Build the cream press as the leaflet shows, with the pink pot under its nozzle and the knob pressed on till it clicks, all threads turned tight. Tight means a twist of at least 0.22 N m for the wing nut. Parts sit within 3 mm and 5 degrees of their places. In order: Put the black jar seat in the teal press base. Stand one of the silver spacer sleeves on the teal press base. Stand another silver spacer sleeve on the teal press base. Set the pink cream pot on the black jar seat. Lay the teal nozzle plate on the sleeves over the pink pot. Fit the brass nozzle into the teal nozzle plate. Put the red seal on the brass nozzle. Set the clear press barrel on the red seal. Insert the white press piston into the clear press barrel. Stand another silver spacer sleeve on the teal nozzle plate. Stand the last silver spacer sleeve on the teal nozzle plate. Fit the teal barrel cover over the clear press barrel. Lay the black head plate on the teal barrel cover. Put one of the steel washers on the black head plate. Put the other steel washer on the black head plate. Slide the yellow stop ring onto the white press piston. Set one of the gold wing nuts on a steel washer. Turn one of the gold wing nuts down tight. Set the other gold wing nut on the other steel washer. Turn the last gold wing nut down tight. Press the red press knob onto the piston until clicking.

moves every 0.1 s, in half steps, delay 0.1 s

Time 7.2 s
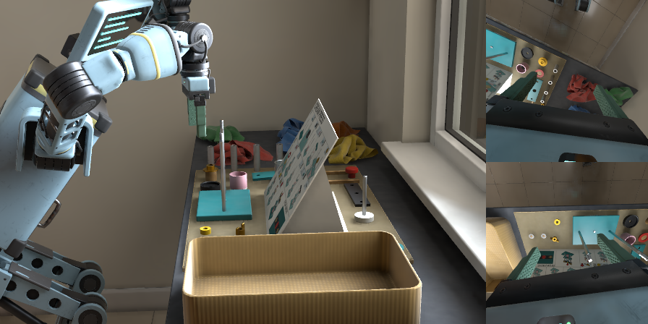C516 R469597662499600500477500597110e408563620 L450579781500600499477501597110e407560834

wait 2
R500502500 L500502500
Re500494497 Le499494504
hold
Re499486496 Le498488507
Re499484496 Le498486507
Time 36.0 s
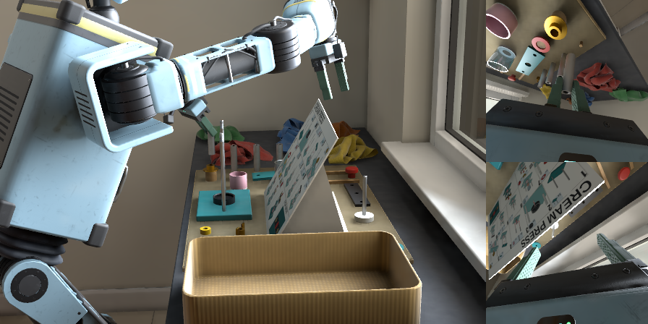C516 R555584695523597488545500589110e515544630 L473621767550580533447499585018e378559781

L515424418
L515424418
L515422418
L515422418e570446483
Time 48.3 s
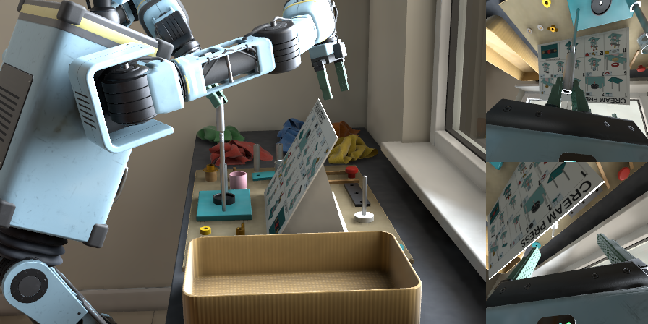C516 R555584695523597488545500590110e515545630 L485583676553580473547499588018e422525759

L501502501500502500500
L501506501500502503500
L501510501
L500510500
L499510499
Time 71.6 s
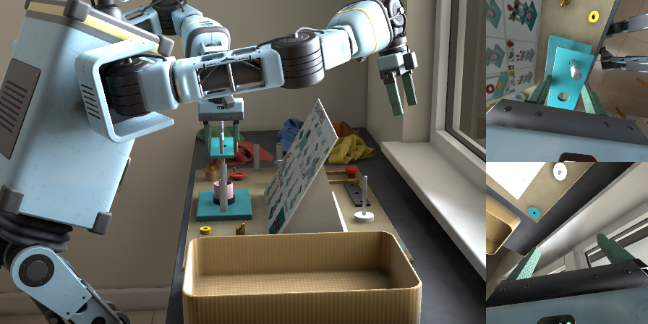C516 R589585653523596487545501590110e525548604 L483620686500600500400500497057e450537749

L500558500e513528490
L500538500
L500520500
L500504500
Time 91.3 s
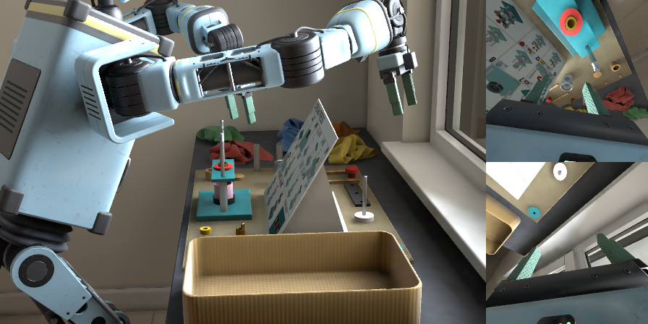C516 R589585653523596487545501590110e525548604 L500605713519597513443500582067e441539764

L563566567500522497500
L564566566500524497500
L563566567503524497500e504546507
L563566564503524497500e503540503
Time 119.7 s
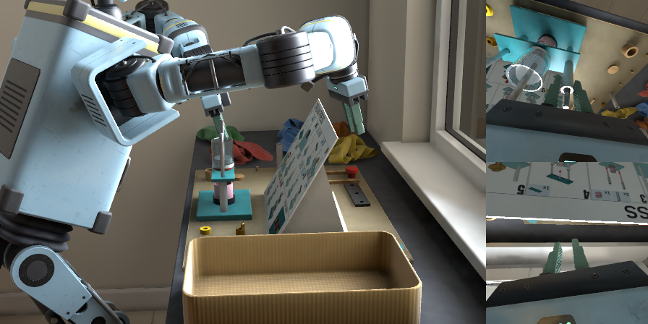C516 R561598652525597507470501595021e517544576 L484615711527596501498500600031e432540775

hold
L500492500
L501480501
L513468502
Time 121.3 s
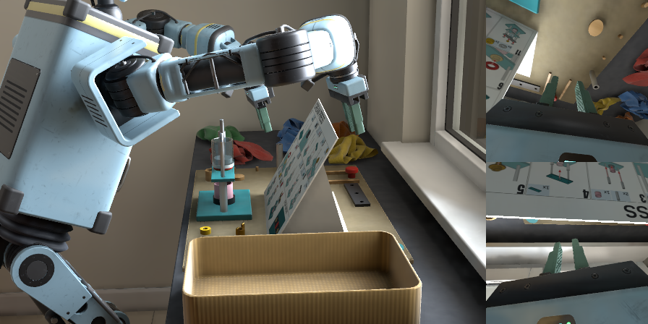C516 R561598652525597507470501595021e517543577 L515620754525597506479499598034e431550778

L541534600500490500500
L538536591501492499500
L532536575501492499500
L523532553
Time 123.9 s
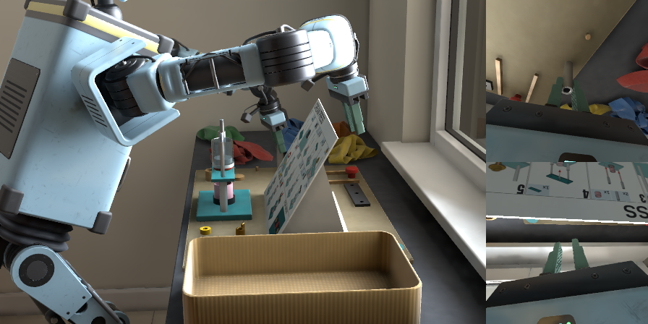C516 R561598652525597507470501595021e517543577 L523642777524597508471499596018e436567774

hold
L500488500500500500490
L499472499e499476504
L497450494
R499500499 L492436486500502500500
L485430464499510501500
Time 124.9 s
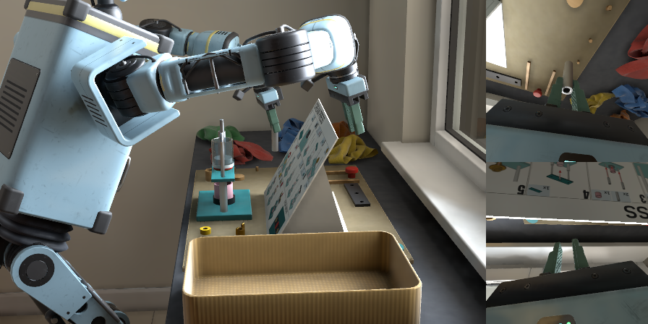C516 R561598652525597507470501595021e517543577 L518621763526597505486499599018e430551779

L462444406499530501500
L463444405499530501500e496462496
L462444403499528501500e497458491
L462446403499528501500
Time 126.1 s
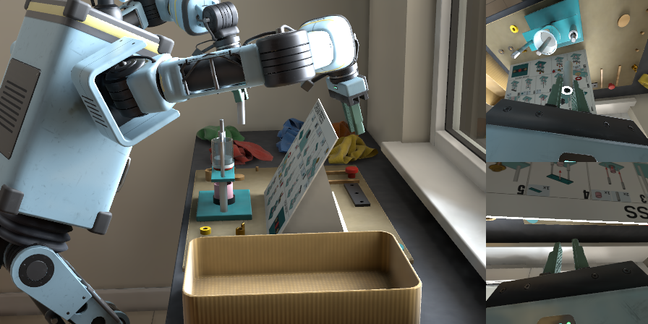C516 R561598652525597507470501595021e517543577 L494585701523596487550499586018e435529767

L460480399500526500500e528480451
L463496410500522500500e528486451
L467508426500520500500e525496459
L479514453497514500500e516502476
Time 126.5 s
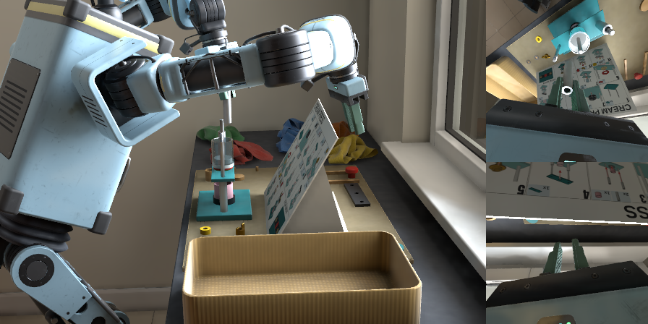C516 R561598652525597507470501595021e517543577 L486582680521596484566499576018e441526757

L492514477
L497508494500500500500
hold
hold
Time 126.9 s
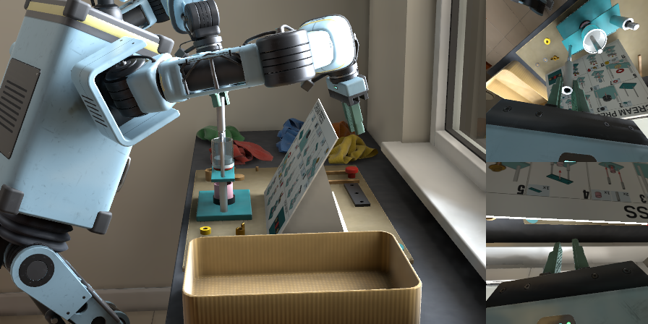C516 R561598652525597507470501595021e517543577 L484584675520596482569499573018e442526755

hold
L500502500
L500506500
L500510500
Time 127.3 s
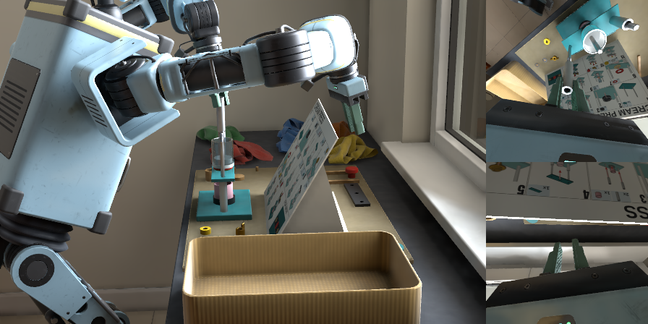C516 R561598652525597507470501595021e517543577 L484585675520596482569499573018e442527755

L500512500
L500510500
L500508500
hold
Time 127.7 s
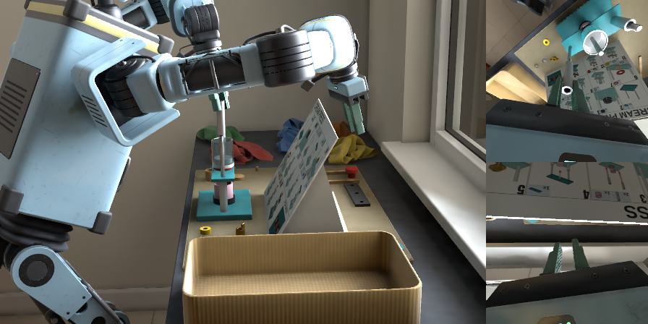C516 R561598652525597507470501595021e517543577 L485587675520596482569499573018e442528755

hold
hold
L500516500
L500534500
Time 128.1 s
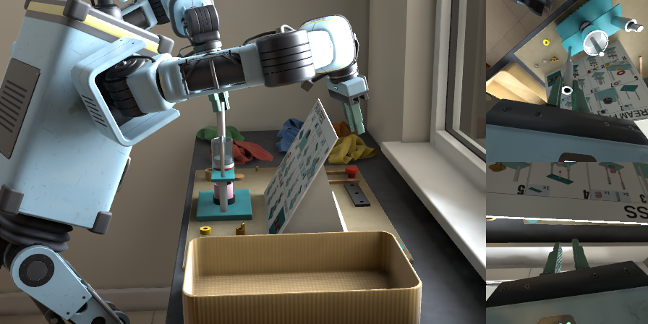C516 R561598652525597507470501595021e517543577 L485588675520596482568499573018e443528755

L500554500
L500568500
L500578500
L500574500e513532499
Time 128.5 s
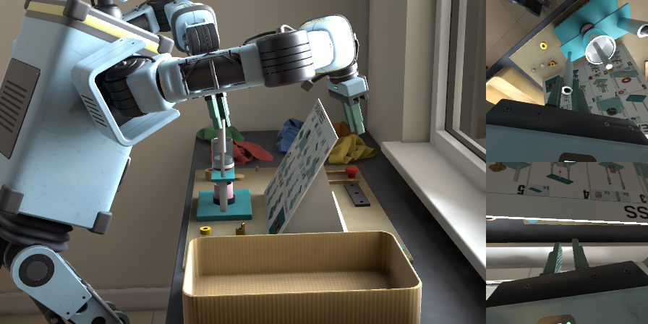C516 R561598652525597507470501595021e517543577 L485602675520596482569499573018e446535755

L500566500e511528497
L500554500e510524496
L500534500
L500516500
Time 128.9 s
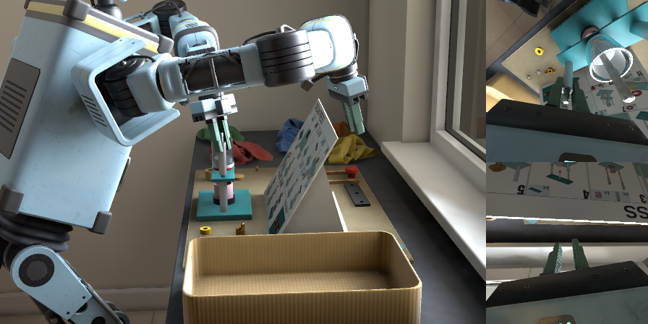C516 R561598652525597507470501595021e517543577 L485614675520596482568499573018e448541754

L500504500
hold
hold
L500504500499502501513
hold
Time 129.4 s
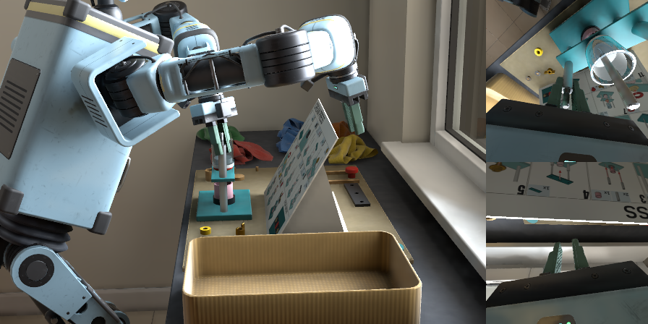C516 R561598652525597507470501595021e517543577 L485614675520596482569499573019e448541755

L500502500500500500500
hold
R501502496500496500503 L500492500
R506508489499486501500 L499482501
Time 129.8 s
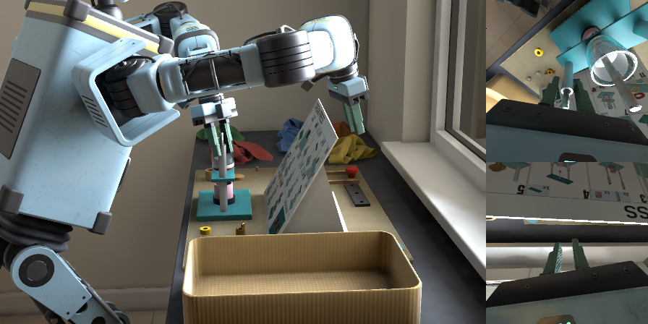C516 R561598652525597507469501595021e517543576 L485615675520596482569499572031e448541755

R512516478499472501508 L491470508
R516524465500458503500 L480460520500498500500
R519532456499448504509 L463462539500490500500
R519538454497442503500 L443478559501480501500
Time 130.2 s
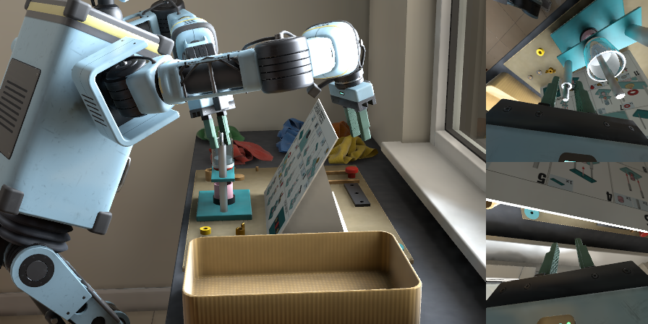C516 R564602646521597512447501585039e515548571 L482608678520596482568499573031e443536760

R520544455497440503507e489520474 L433492577501476501500e443478567
R520552455497442503500e492518480 L431502587499478501500e430482574
R519560454499448501507e495522486 L438504594499478501500e421494577
R520572452497452500500 L451504601501476501500e414504578
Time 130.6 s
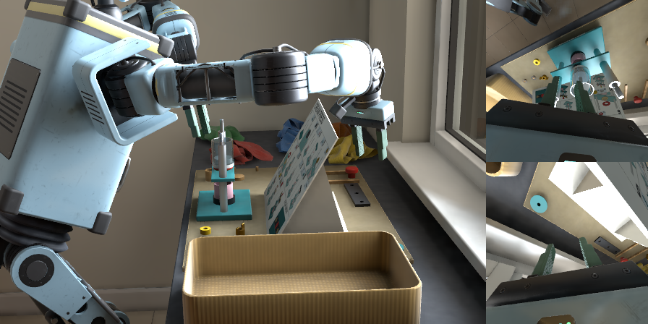C516 R569612636512598517417500555054e513552566 L467606695523596485555500584031e429533775

R520580455497454500506 L463506606501474501500e406508575
R518586458496456501500 L473506610500476500500
R516588459496454501507 L477504611500478500500
R516588462497452500500 L480504611501478501500
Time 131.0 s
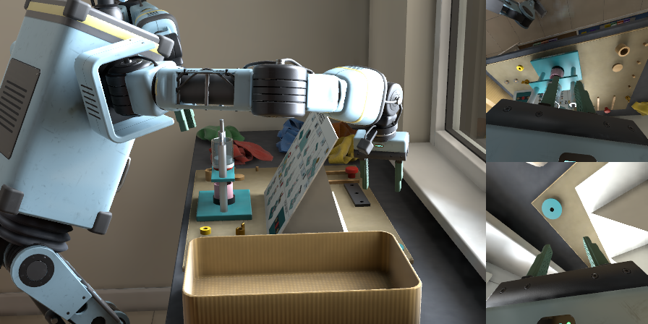C516 R573630627504598518403500525067e514559567 L460607718525596490539500592031e406537791

R515584466497458500500 L483504612501476501500e392524541
R512576472497470500500 L484504610500476500500e392520530
R509556480499482499500 L483504609501476499500
R504536490 L483504603501474499500
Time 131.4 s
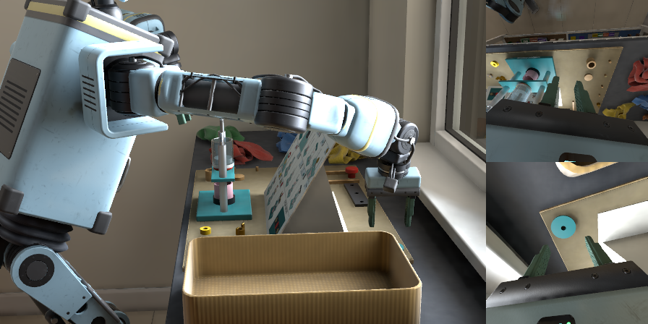C516 R576647620499599517400499498068e516565570 L455608742526596494522500598031e383542798

R501518496500498500503 L488504588500478500500
L492504561
L497504534
L498502513
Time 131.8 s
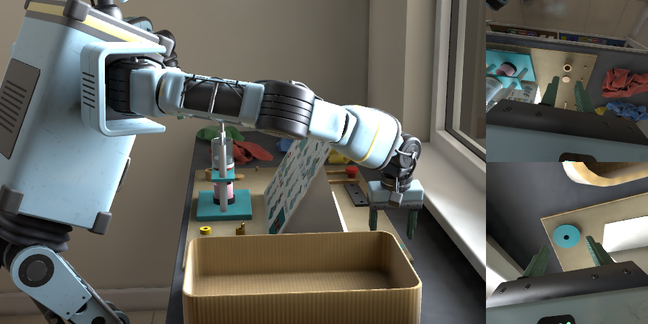C516 R576650619499599517400499496071e516566571 L452609759527596497510500599031e371547799

hold
hold
hold
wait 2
R500506500
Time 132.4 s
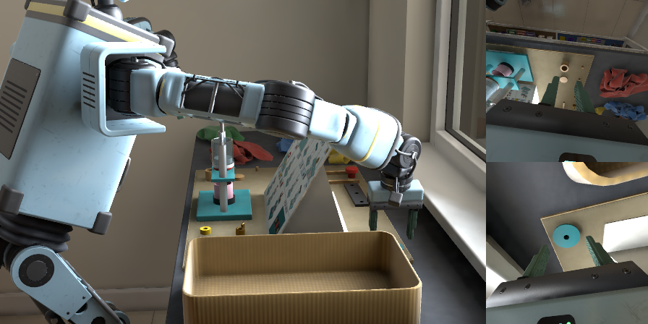C516 R576650619499599517400500496071e516566571 L452609760526596498510499599031e371547798

R499512501
R499518501
R500522500
R500520500
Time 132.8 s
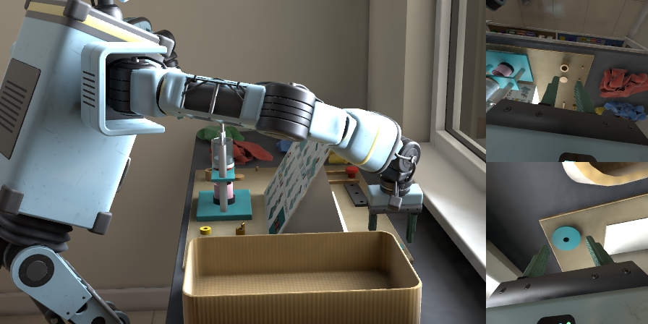C516 R576654619499599517400499496071e517568572 L452609760526596498510499599031e371547799

R500514500
Re500494503
hold
hold
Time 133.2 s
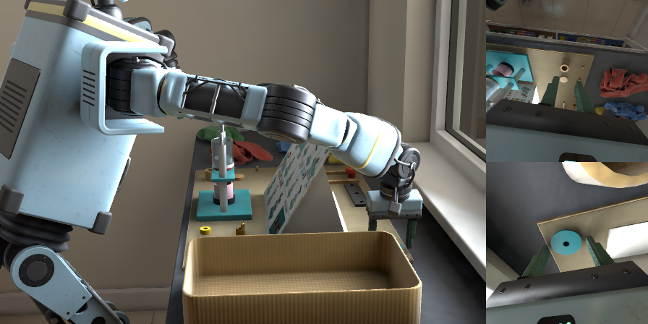C516 R576655619499598517400500496071e517568573 L452609760527596498510499599031e371547798

R500502500500500500476
hold
R500500500
hold
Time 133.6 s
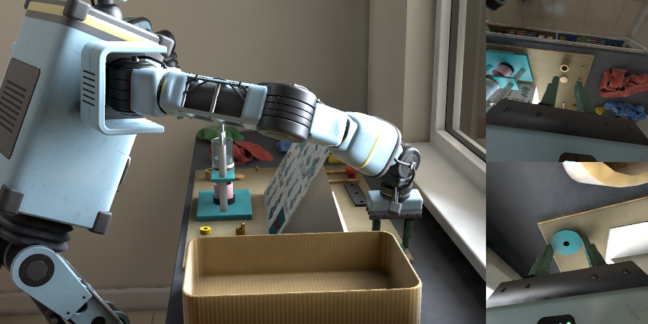C516 R576656619499598517400500496055e517568573 L452609760526596498510499599031e371547798

hold
hold
R500488500500500500490
R499472501
R491448506500502500500
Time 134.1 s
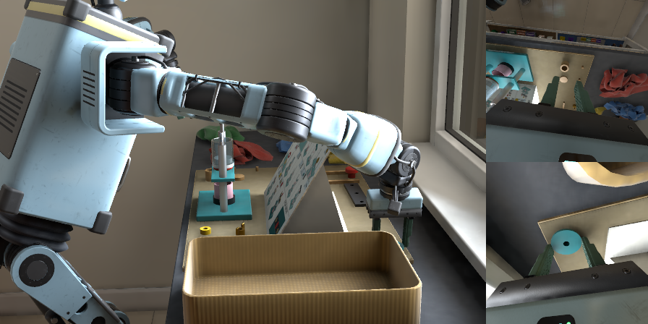C516 R576653620499598517400500496054e517567572 L452609760526596498510499599031e371547798

R487426510499506501500
R483408517499518501500
R479402521500530500500e482458470
R474400522500532500500
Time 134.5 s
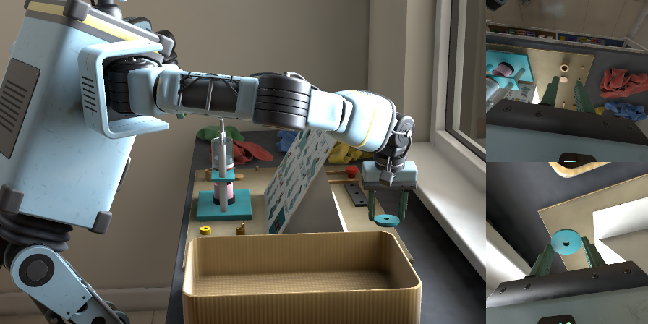C516 R572635623502599517400500509054e514559566 L452609760526596498510499599031e371547798

R471398522501530501500
R473400521500530503500
R474398522500528500500
R474398522500528500500
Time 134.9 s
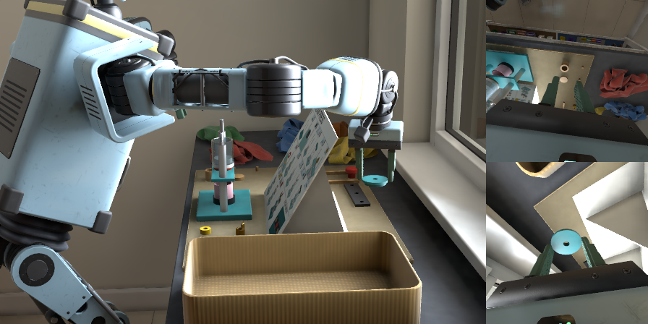C516 R566613627505599516405500530054e511554562 L452609760526596498510499599031e371547798

R471400522500528500500e496468499 Le499500499
R469402525500530503500e497466503
R463406531500530503500e500468508
R453420540500532500500e503466514
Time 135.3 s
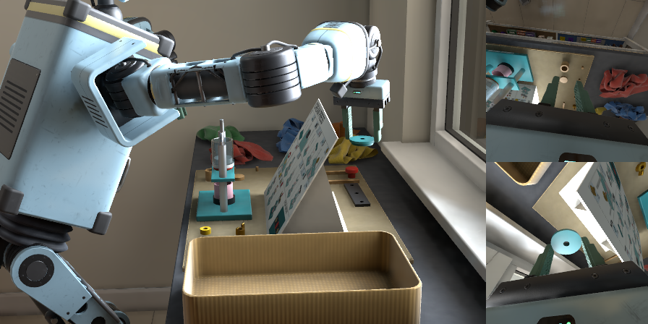C516 R559591632509599514414500551054e510547562 L452609760527596498510499599031e371546798

R441442549500534500500 L500502500
R431460559500534500500
R424482565501532501500
R420500567500530503500
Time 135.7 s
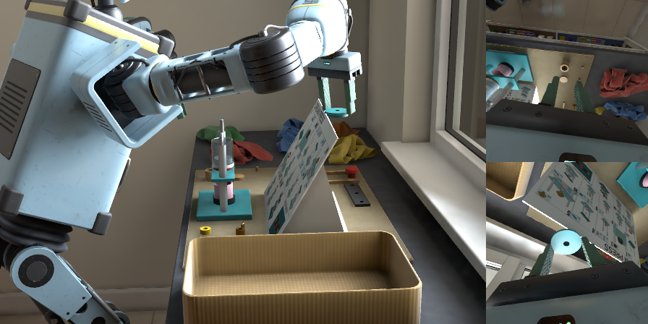C516 R545582644513599511429501570054e511541566 L452609760527596498510499599031e371546798

R420508567500530503500e515472538
R418512568500530500500
R418512568500530500500
R418514568501528501500
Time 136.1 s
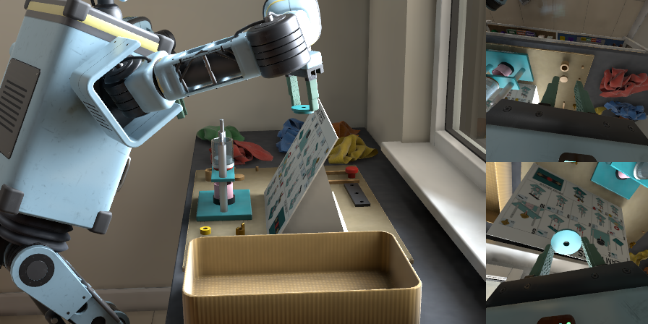C516 R527585658515599508446502584054e515535577 L452609760526596498510499599031e371546798

R418512568501528501500e515464572
R418512568500530500500
R418512568500530500500
R417512567501528501500
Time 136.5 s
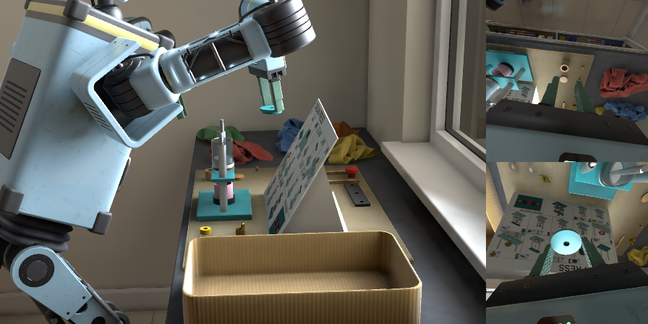C516 R510587672517599504465502594054e518528595 L452609760526596498510499599031e371546798

R417512567501528501500e497468600
R418512568501530501500e489466606
R420512567501530501500
R429516558500526500500
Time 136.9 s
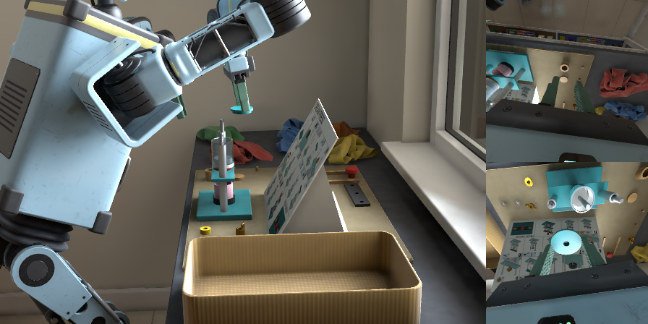C516 R492590687517599501486502599054e516522617 L452609760526596498510499599031e371546798

R444520546500520500500
R464520529501512501500
R483516514
hold
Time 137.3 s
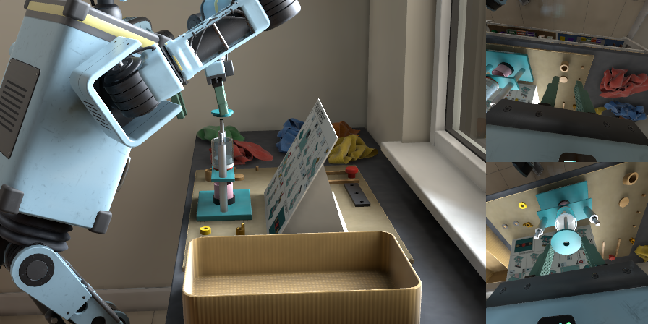C516 R483594693517599499496501600054e513521629 L452609760526596498510499599031e371546798

R500502500
hold
hold
R500502500
R500506500500500497500
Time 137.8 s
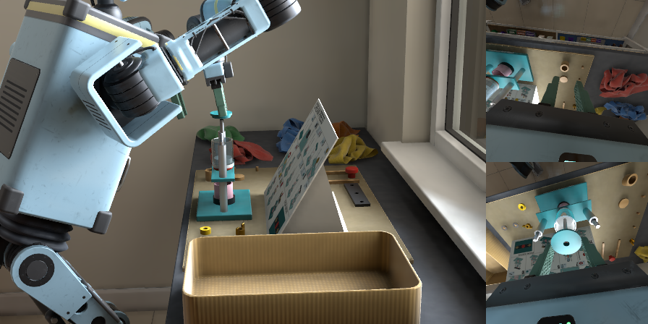C516 R483594693517599499496501600054e513522630 L452609760526596498510499599031e371546798

R500510500
R500510500
R500510500
R500508500
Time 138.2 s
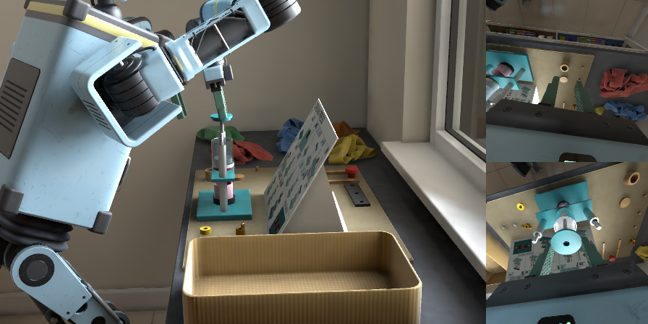C516 R483597693518598499496501600054e513522630 L452609760526596498510499599031e371546798

hold
hold
hold
R499508499
R499520499
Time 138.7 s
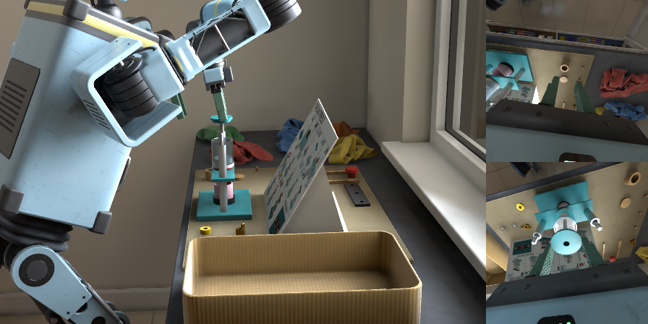C516 R483598693518598500496501600054e513523631 L452609760527596498510499599031e371546798

R500532500e503510509
R500540500e504514510
R500540500e504514510
R499538499
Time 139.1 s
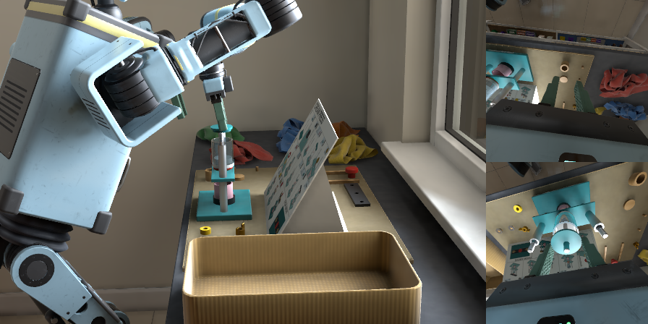C516 R483606693518598499496501600054e514526633 L452609760526596498510499599031e371546798

R499528499
R499522499
R500514500
R500510500
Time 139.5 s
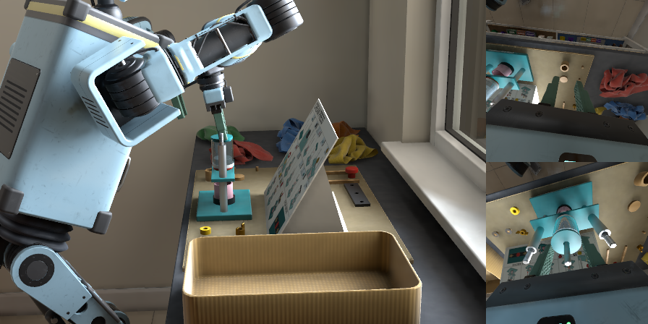C516 R483611693518598500496501600054e515528634 L452609760526596498510499599031e371546798

hold
hold
R500502500500500500513
hold
hold
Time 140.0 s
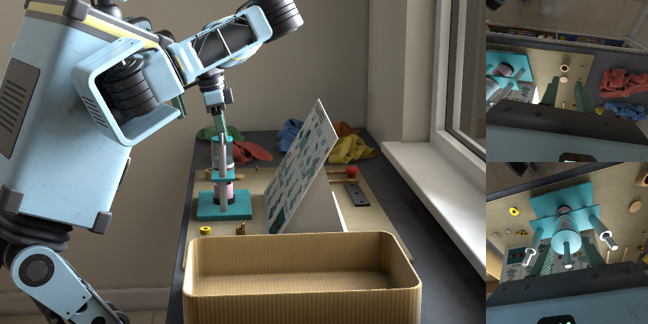C516 R483611693518598500496501600066e515529635 L452609760526596498510499599031e371546798

hold
R500498500
R503488500
R507474502
R520456503
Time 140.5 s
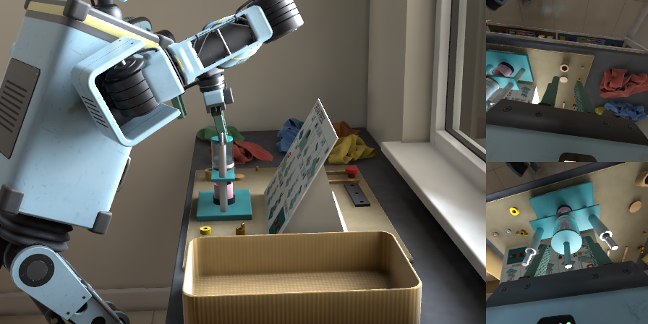C516 R483609693518598500496501600067e515527633 L452609760526596498510499599031e371546798

R530446505
R528452506500498500500
R521468505
R513484502
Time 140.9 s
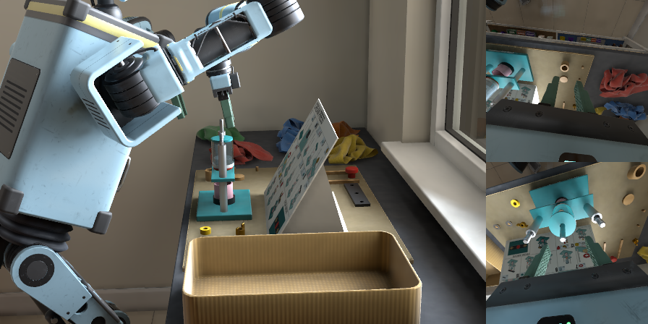C516 R488600694518598500495501600067e515525629 L452609760527596498510499599031e371546798

hold
hold
hold
B500501498
B501505491
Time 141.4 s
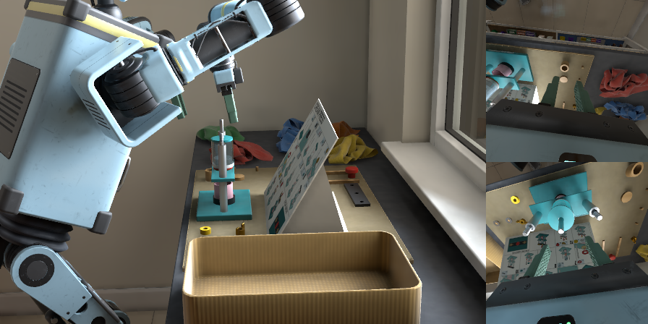C516 R489598694518598500495501600067e515524628 L452609760526596498510499599031e371546799

B503510482
B505515472
B506519463
B507523454
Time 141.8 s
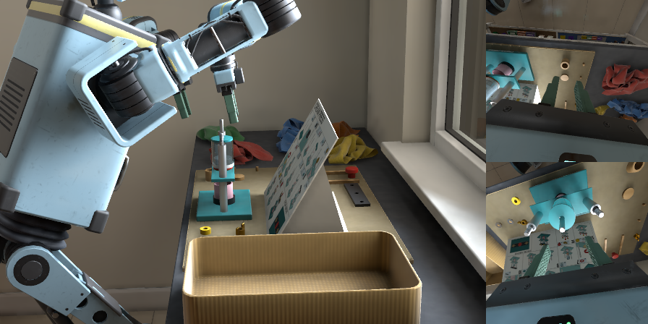C516 R490598693518598499501501600067e511524625 L457609761526596496517499599031e381546806

B508527447
B510531440
B511533435
B512535432
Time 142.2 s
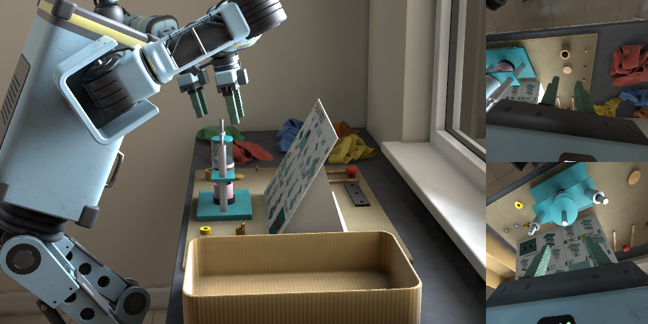C516 R493598689518598496518501598067e501524619 L471609762525596492533499595031e405546819

B512536430
B512537429
B512536429
B512535430
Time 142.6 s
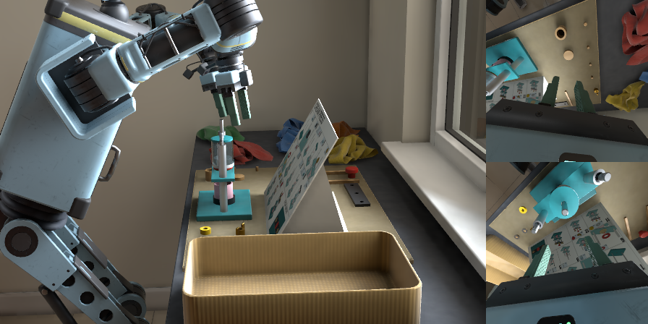C516 R495598685516598492538501592067e488524613 L489609760523596487552499586031e436546830

B512534433
R501500499 B511532438
B509529444
B508525451
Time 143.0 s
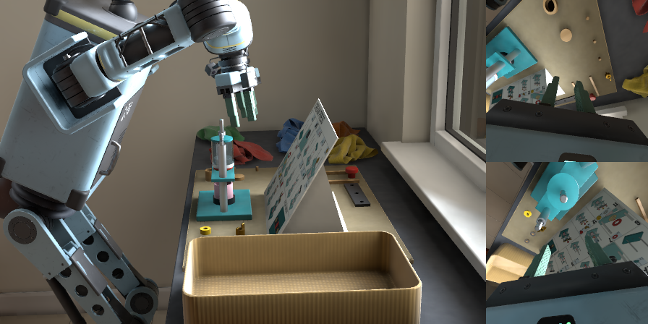C516 R496598680514598489555501583067e476524611 L505609755520596482567500574031e466546834

B507521459
B505517467
B503512476
B502507486
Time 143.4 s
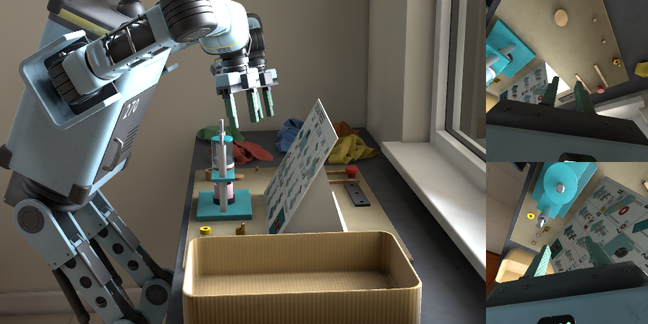C516 R497598677513598487565501576067e469524611 L514609750518596480576500565031e482546833

hold
hold
hold
hold
